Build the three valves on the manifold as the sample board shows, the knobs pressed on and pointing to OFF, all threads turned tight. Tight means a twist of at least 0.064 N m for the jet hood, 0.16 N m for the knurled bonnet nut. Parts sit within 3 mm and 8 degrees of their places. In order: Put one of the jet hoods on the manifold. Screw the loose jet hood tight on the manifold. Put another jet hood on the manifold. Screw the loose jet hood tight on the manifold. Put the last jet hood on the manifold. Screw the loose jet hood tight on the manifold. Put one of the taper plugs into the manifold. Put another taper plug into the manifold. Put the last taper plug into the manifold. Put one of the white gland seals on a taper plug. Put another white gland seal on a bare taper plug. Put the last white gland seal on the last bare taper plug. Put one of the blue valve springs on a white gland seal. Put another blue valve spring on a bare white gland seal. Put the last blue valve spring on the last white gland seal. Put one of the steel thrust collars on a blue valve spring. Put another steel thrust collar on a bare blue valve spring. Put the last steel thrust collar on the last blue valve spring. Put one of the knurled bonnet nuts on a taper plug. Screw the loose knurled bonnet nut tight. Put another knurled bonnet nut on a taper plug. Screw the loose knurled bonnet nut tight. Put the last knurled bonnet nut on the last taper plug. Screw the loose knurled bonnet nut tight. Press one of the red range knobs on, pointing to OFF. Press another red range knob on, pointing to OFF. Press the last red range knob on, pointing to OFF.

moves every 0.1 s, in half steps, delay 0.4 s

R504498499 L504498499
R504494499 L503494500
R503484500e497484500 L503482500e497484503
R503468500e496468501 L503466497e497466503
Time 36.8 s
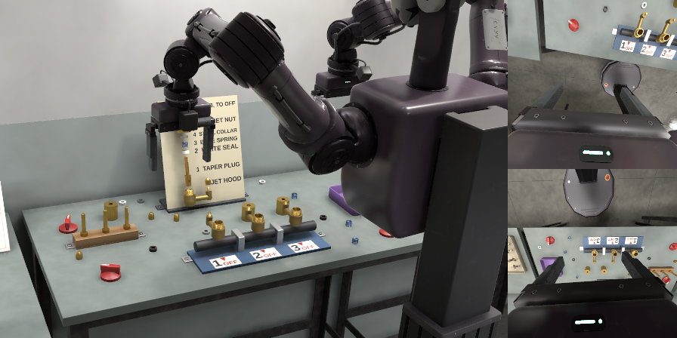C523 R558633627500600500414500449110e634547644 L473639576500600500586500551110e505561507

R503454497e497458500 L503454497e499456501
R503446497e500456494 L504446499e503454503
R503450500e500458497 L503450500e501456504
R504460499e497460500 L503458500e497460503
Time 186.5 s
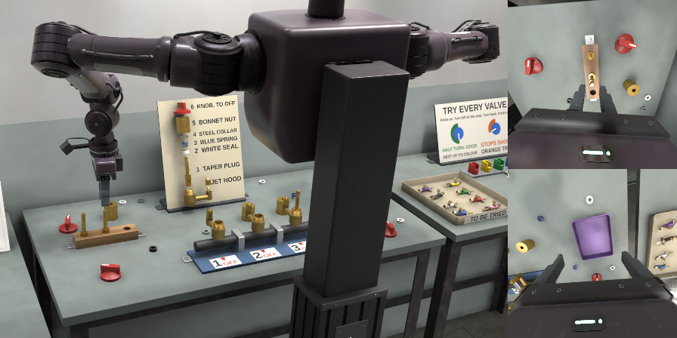C523 R591682712500600500594500534110e647588671 L422695638500600500470500595026e414584576

L500528497
L500544497
L499548499
L501542499
L501530499
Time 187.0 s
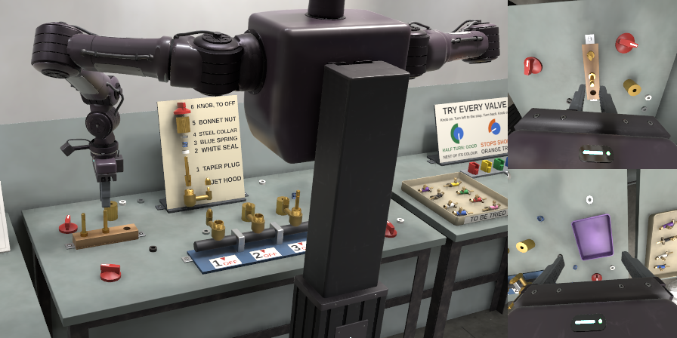C523 R591682712500600500594500534110e647588671 L422698637500600500470500595026e414585577

L500516497
hold
hold
L501498499500500500474
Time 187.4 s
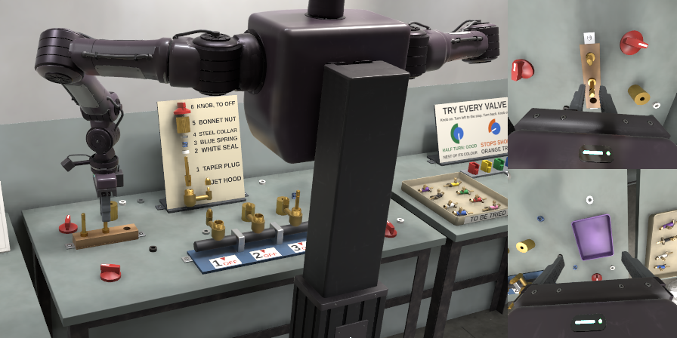C523 R591682712500600500594500534110e647588671 L422706638500600500470500595026e415588581

hold
hold
hold
hold
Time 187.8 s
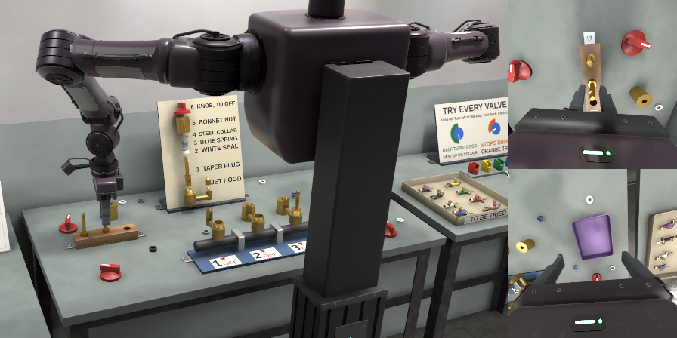C523 R591682712500600500594500534110e647588671 L422708637500600500470500595026e415589581

hold
hold
hold
L500478497500492500500
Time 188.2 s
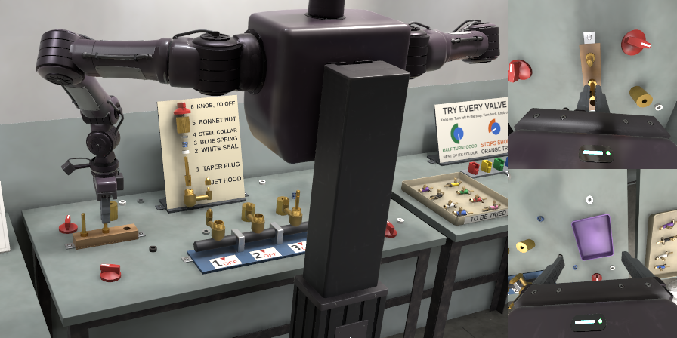C523 R591682712500600500594500534110e647588671 L422708637500600500470500595009e415589582

L503454497500484500500
L518436499500482500500
L541428500500484500500
L566434501500484500500
L586446501500482500500
L596458500500482500500
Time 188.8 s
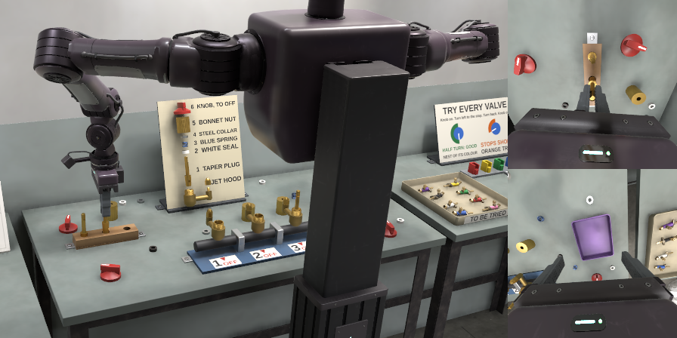C523 R591682712500600500594500534110e647588671 L423699637500600500461500592009e414586578

L599466500500482500500
L602472500500482500500
L603476502500482500500e511494567
L605480500499482499500e516494575
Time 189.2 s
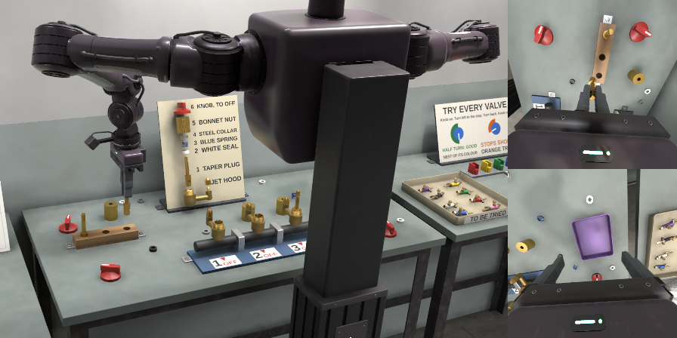C523 R591682712500600500594500534110e647588671 L441687638500600500449500586009e414583578

L603482502499484499500e522498581
L603484499500482500500e529502586
L605486500501482499500e538504593
L603492499500482500500e550504596
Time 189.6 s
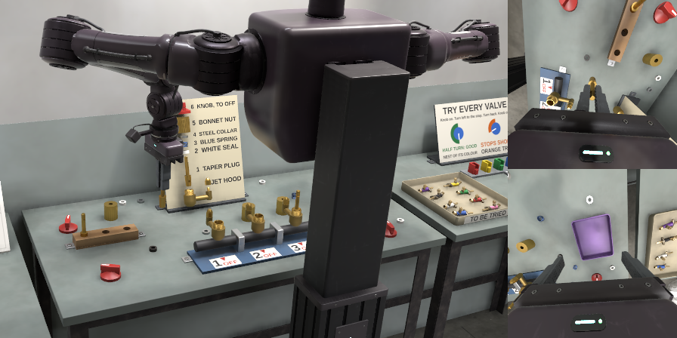C523 R591681712500600500594500534110e647588671 L460682639499600500439499580009e416583586

L605494500500482500500e564490599
Re499506501 L605498500501482499500e575492597
L603500499501482499500e581492589
L596506500501482499500e585494579
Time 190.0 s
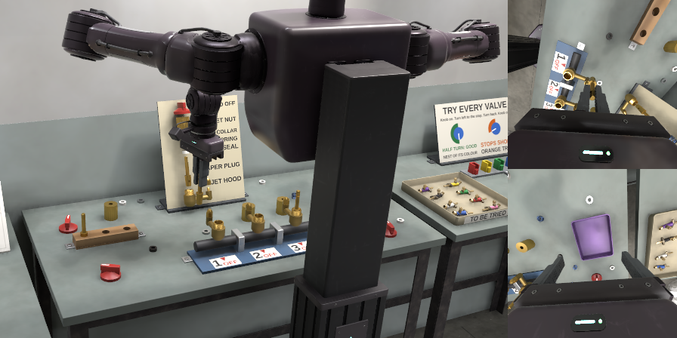C523 R591681712500600500594500534110e647587671 L483679639500600500430500571009e422583605

L584514498500482500500e579510563
L559518499499482499500e553522538
L535520497500484497500e532522522
L514514498501490499500
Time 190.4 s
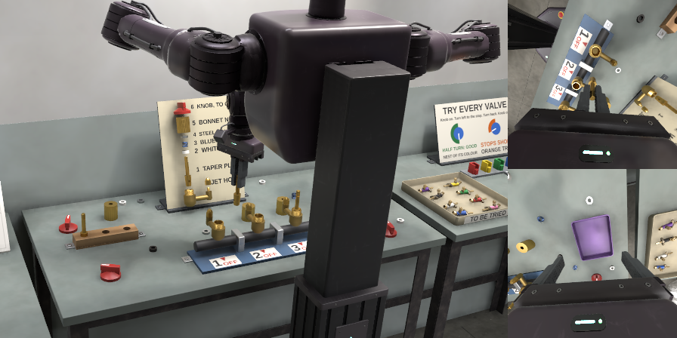C523 R591682712500600500594500534110e647588671 L506679640500600500421499561009e438581627

hold
hold
hold
hold
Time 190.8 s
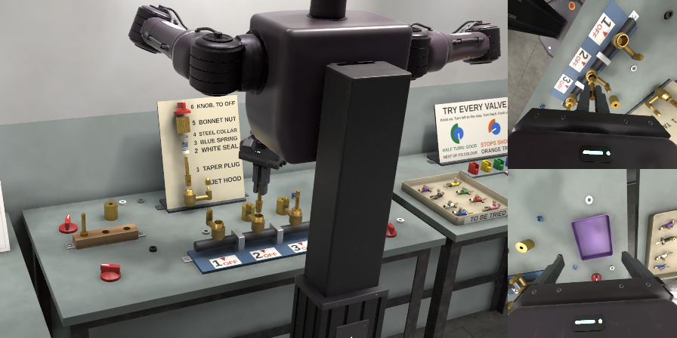C523 R591682712500600500594500534110e647588671 L518684640500600500414500551009e451584637

hold
L497498497
hold
L497500497
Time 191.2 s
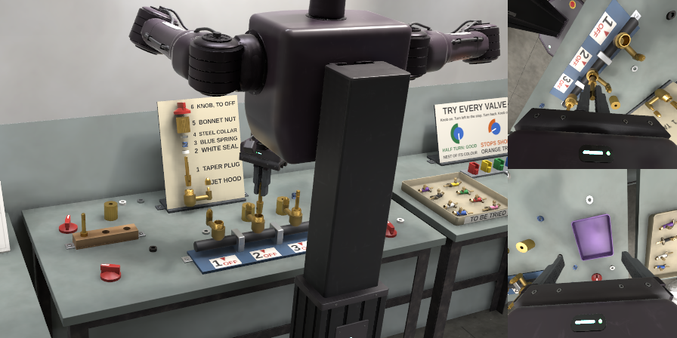C523 R591682712500600500594500534110e647588671 L518684640500600500414500550009e451585637

hold
hold
hold
L497504497
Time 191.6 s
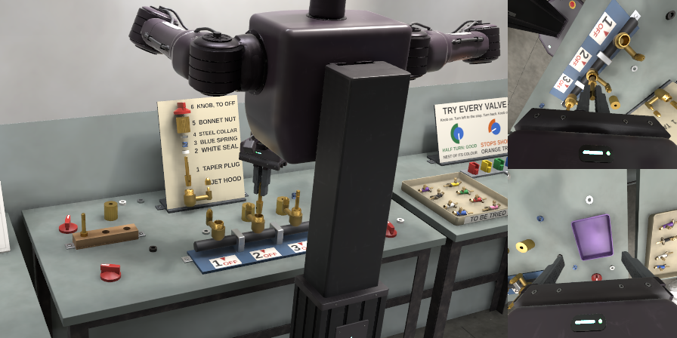C523 R591682712500600500594500534110e647588671 L518684640500600500414500550009e451585637

L497510497
L500518497
L500524497
L500526497
L500524497
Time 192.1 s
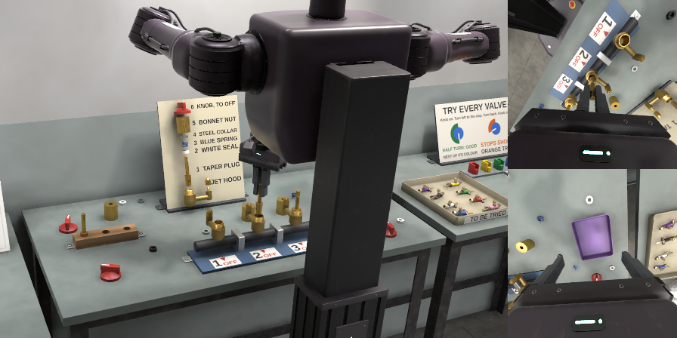C523 R591682712500600500594500534110e647588671 L518685640500600500414500550009e451585637

L497520497
L499514496
L499506499
L499502499
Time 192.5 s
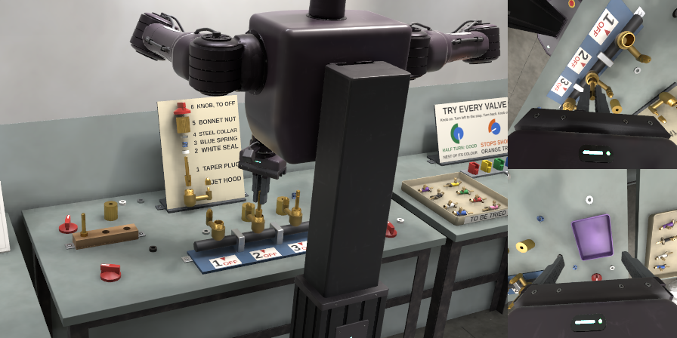C523 R591682712500600500594500534110e647588671 L518690640500600500414500550009e452589637

hold
hold
L499498499500500500513
hold
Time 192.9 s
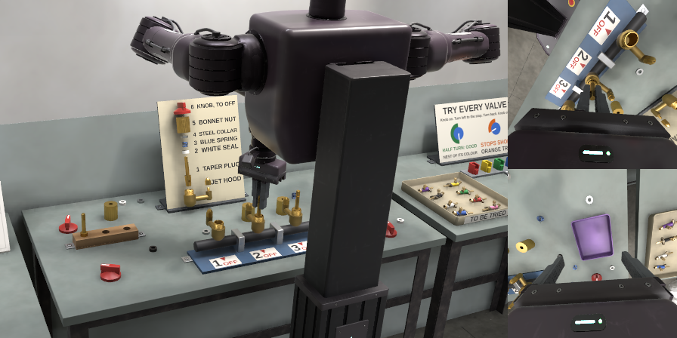C523 R591682712500600500594500534110e647588671 L518693640500600500414500550009e452591637

hold
hold
L499496496501500501504
L496478496
L490458493500500500500
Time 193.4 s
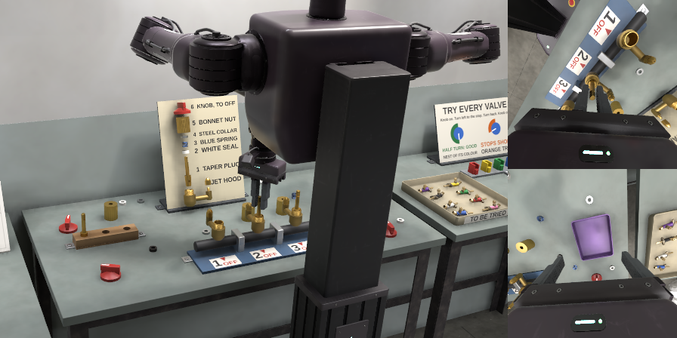C523 R591682712500600500594500534110e647588671 L518693640500600500414500550021e452591637

L469444485
L447440479
L424450475
L409466473
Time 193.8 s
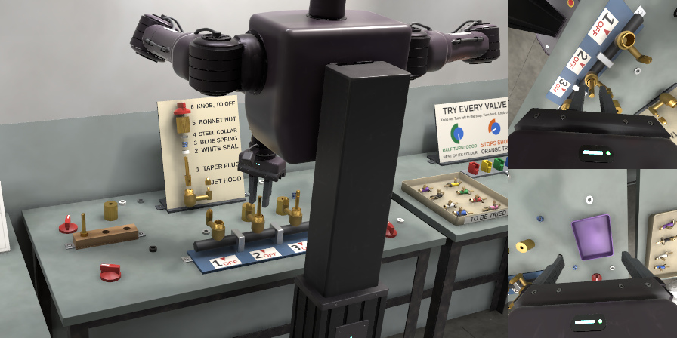C523 R591682712500600500594500534110e647588671 L517690640500600500414500550026e452589637

L402482474
L400492479e424480402
L400500484e438488399
L398506489e446494397
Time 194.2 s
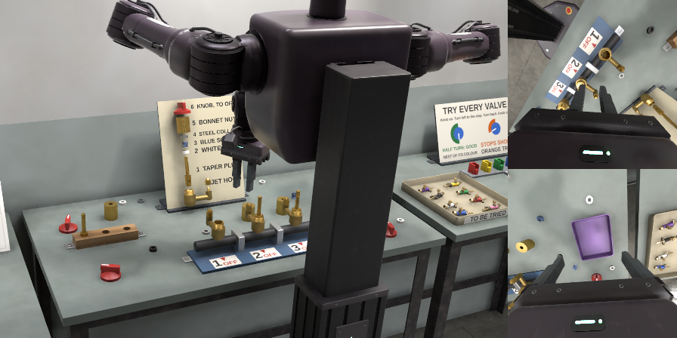C523 R591682712500600500594500534110e647588671 L504679636500600500414500550026e440581629

L398510491
L397514496
L397518496
L397518498e484526416
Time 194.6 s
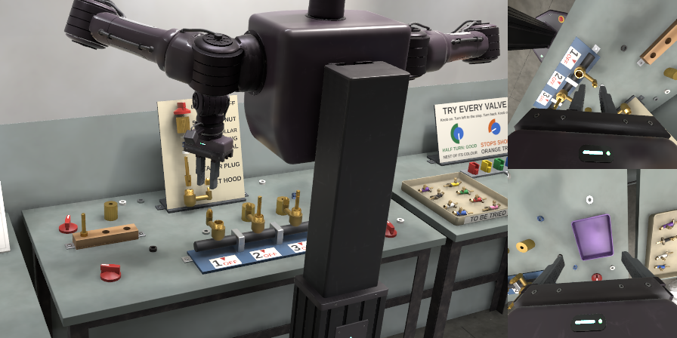C523 R591682712500600500594500534110e647588671 L482677632500600500414500550026e423577607

L398520500e489522428
L401522500
L402524501
L402526501e498522469
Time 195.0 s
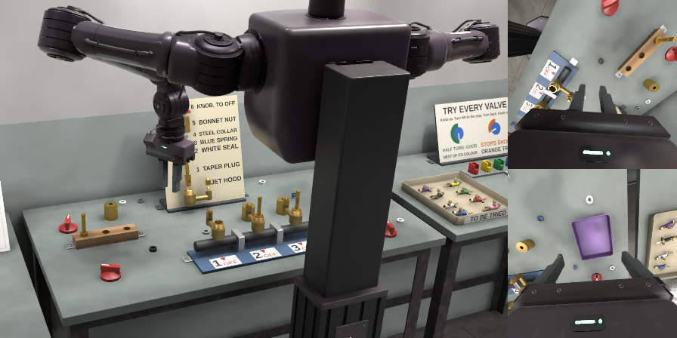C523 R591682712500600500594500534110e647588671 L460681631500600500413500550026e416578585

L401526500e501520477
L403528496e499510487
L410526497e500504500
L419524496
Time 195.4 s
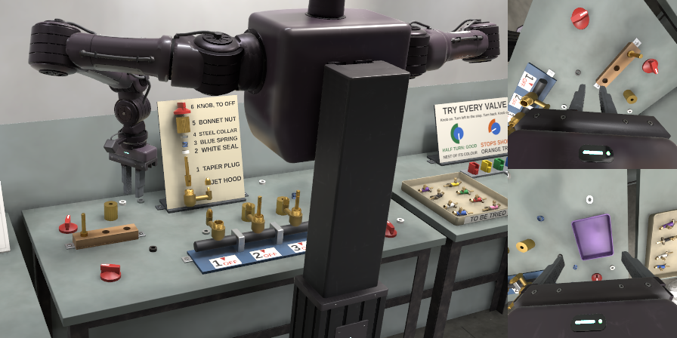C523 R591682712500600500594500534110e647587671 L438686632500600500414500550026e414582572

L439518497
L461512496
L482506498
L496500498
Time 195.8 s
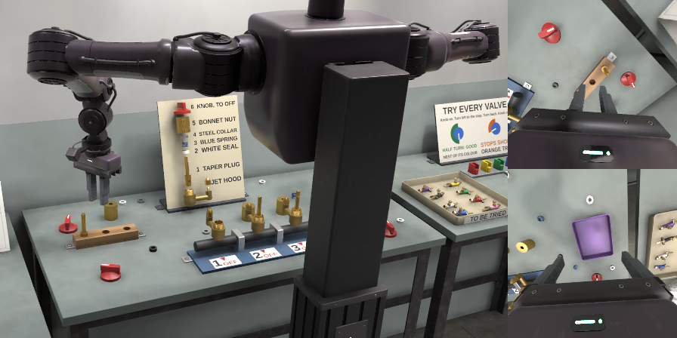C523 R591682712500600500594500534110e647588671 L415693632500600500414500550026e414585568

hold
hold
hold
hold
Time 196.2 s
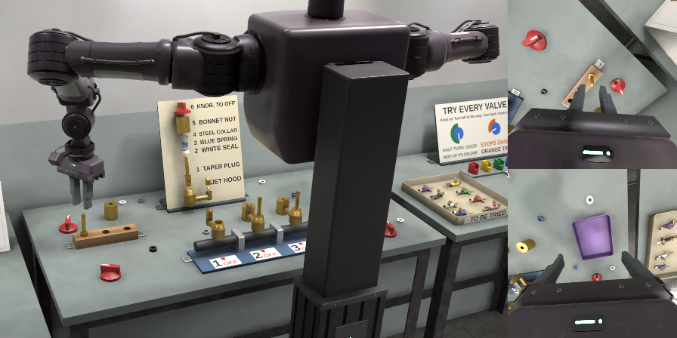C523 R591682712500600500594500534110e647588671 L409695631500600500414500550026e414586568

hold
L503498500
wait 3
L502520496
L502540496
L503548497
L501546499
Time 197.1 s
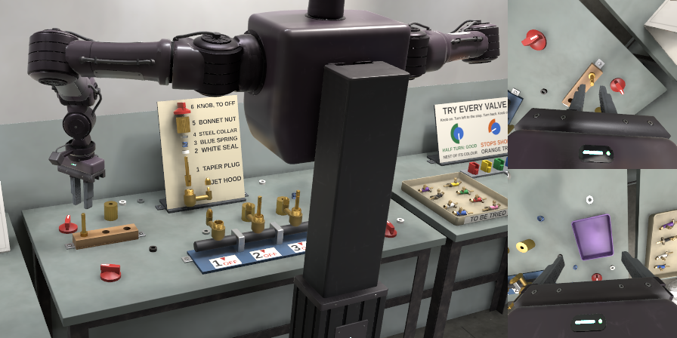C523 R591682712500600500594500534110e647588671 L409695631500600500414500550026e414586569

L501536499
L500522497
L500510497
hold
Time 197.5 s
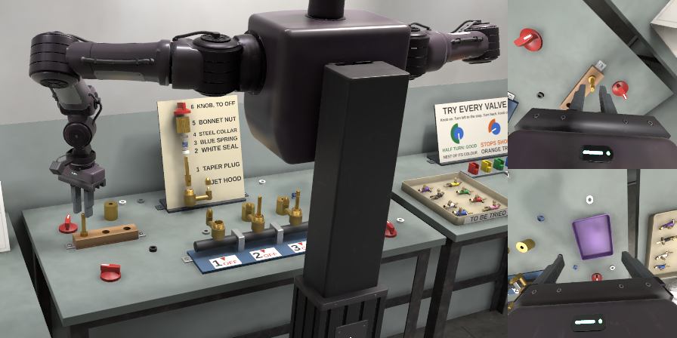C523 R591682712500600500594500534110e647588671 L409702631500600500414500550026e414588572

hold
L501498499500500500474
hold
hold
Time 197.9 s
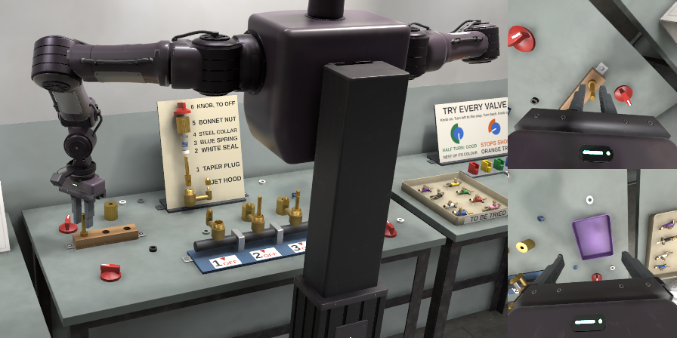C523 R591682712500600500594500534110e647588671 L409708631500600500414500550026e414590574

hold
hold
hold
hold
hold
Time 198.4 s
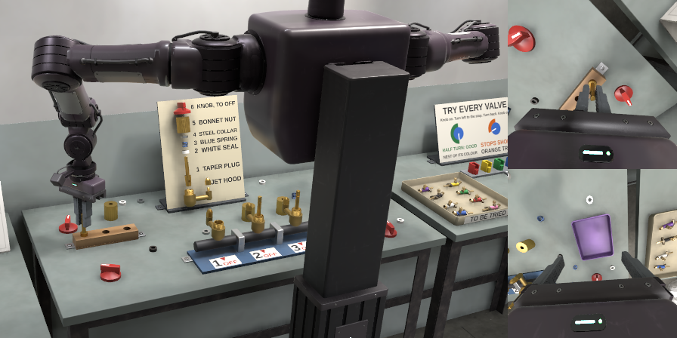C523 R591682712500600500594500534110e647588671 L409708631500600500414500550009e414590574

L501478499500504500500
L504458499500510500500
L520442498500512500500
L543436496500512500500
L568444494500512500500
L588456494500512500500
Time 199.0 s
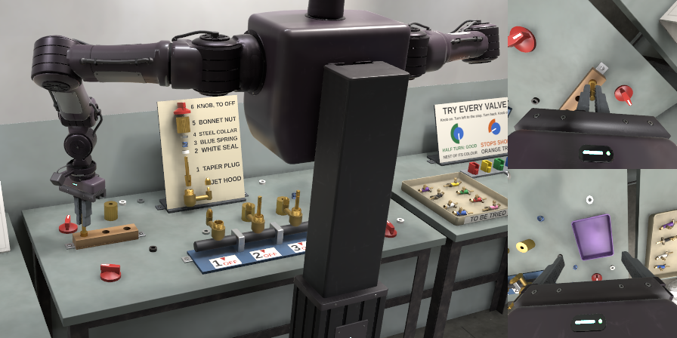C523 R591682712500600500594500534110e647588671 L410706631500600500414500551009e414589573

L596468494500510500500
L598474496500510500500
L599478494499512499500
L601480493499512499500
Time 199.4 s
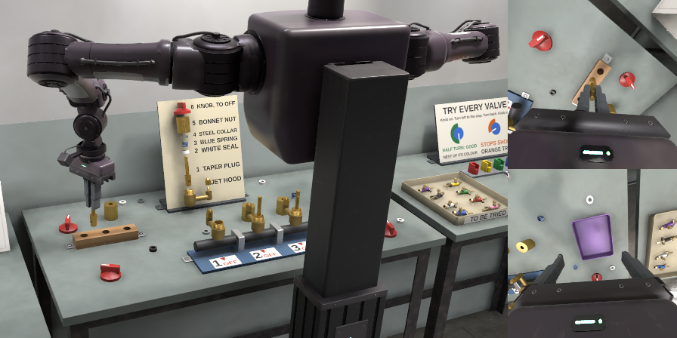C523 R591682712500600500594500534110e647588671 L418694631500600500419500559009e414586567

L599484494500512500500e500494552
L599486492500512500500e501494562
L601488493501512499500e505496569
L602488495501510499500
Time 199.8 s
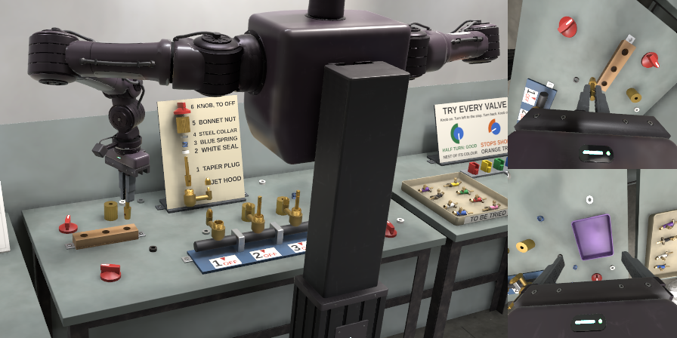C523 R591682712500600500594500534110e647588671 L440688630500600500425500566009e414585569

L601490493499510499500
L598492493499512499500
L592496493500512500500
L582498494500512500500
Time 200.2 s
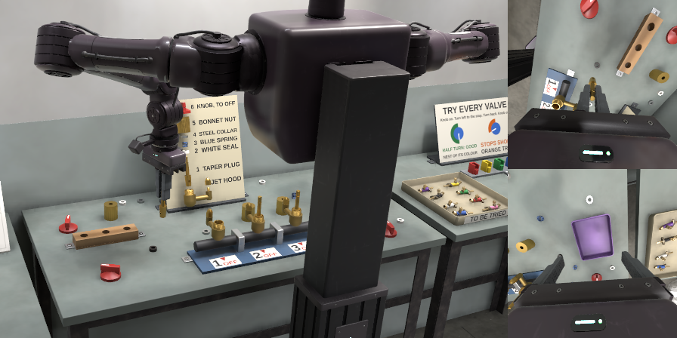C523 R591682712500600500594500534110e647588671 L464685629500600500432499573009e416585586

L562500496501512499500
L541504494501510499500
L520504495
L504500496500502500500
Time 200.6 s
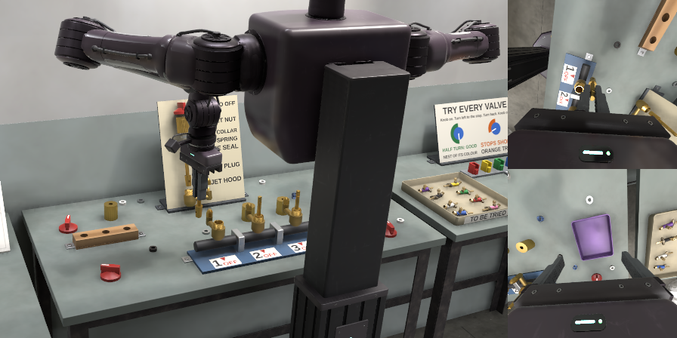C523 R591682712500600500594500534110e647588671 L483683628500600500437500578009e421586603

L499498499
hold
hold
hold
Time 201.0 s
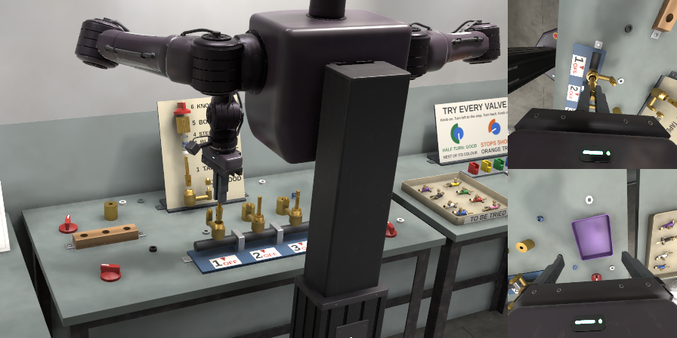C523 R592682712500600500594500534110e647588671 L493684628500600500443500582009e426589613

L497500497
hold
hold
hold
L499504496
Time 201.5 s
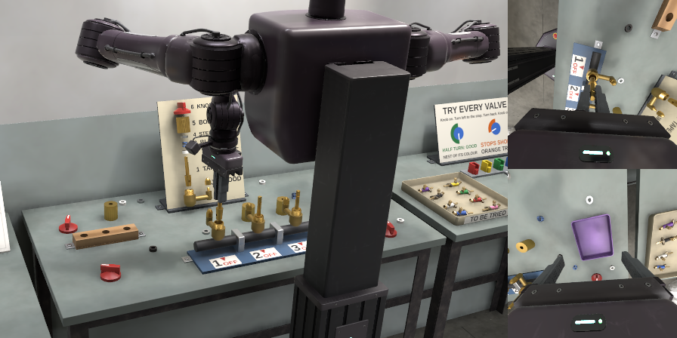C523 R591682712500600500594500534110e647588671 L493684628500600500443500582009e427589614

L499512496
L497518497
L499524499e503510503
L500526497e504512504
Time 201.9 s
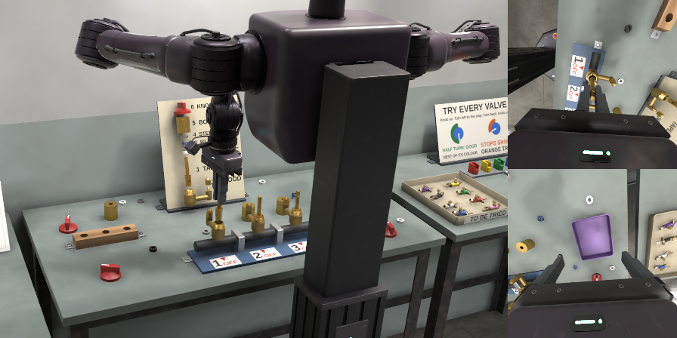C523 R591682712500600500594500534110e647588671 L493684628500600500443500582009e426589613

L500526497e503512503
L499520496
L499514499
hold
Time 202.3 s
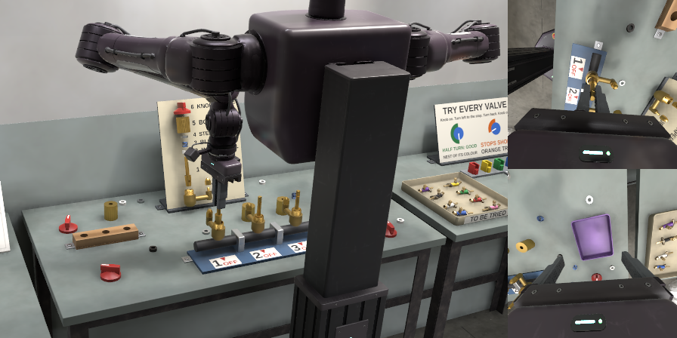C523 R591682712500600500594500534110e647588671 L493689628500600500443500582009e427591613

L497502497
hold
hold
L497500497500500500513
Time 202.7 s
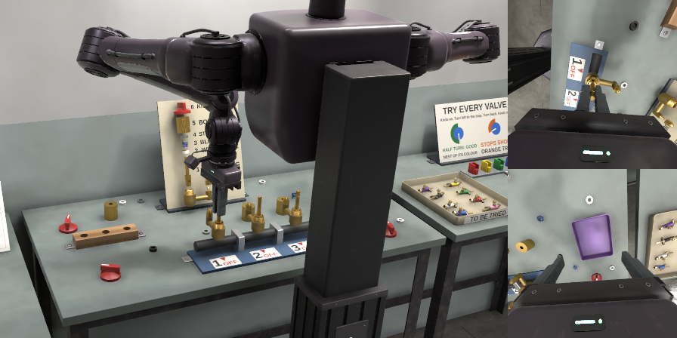C523 R591682712500600500594500534110e647588671 L493693628500600500443500582009e427594614

hold
hold
hold
L500498497
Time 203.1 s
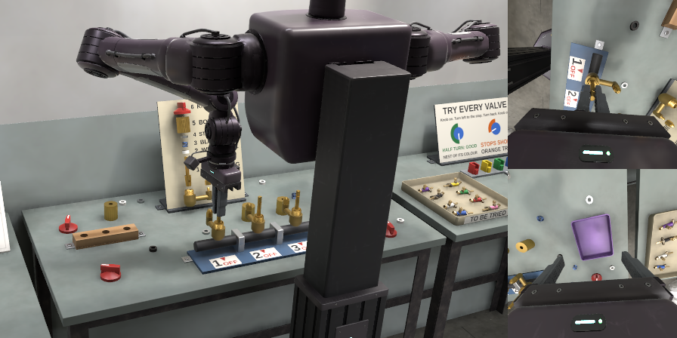C523 R591682712500600500594500534110e647588671 L493693628500600500443500582009e427594614

hold
L501498499500494500500
L500500497500460500500
L500500497500426500500
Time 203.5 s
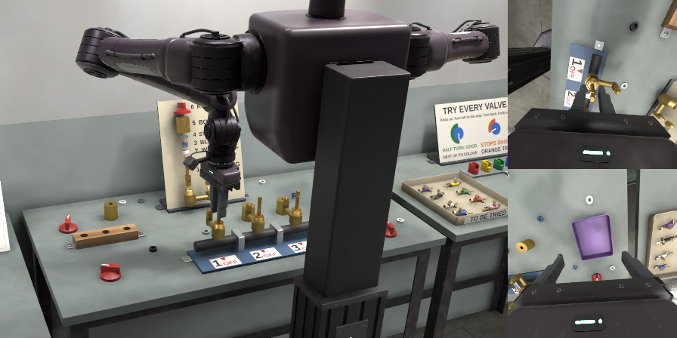C523 R591682712500600500594500534110e647588671 L493693628500600500443500582022e427594613

L499500499500410500500
L499500499500406500500
L499498499501406501500
L500498497501408501500e496510496
